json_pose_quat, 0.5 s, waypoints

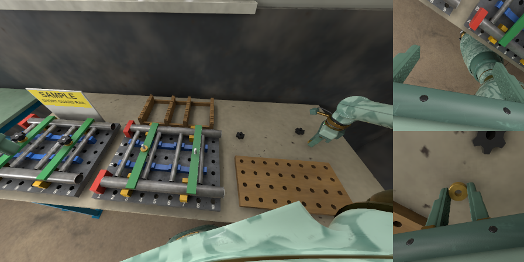R 340 -645 11, 1 0 -100, 52 -85 0, 26. L 348 332 327, 0 -1 -100, 0 -100 1, 110. Base. Head -15 51. Camera 141 -20 525, 61 -16 -77, -26 -97 0
{"right": {"position": [0.340, -0.645, 0.011], "rotation": [0.001, -0.963, -0.271, -0.006], "gripper": 0.026}, "left": {"position": [0.348, 0.332, 0.327], "rotation": [0.003, 1.000, 0.001, -0.002], "gripper": 0.110}, "base": [0.000, 0.000, 0.000], "head": [-0.261, 0.883]}

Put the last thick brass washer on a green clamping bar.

{"right": {"position": [0.357, -0.460, 0.073], "rotation": [0.002, -0.962, -0.272, -0.006], "gripper": 0.000}}
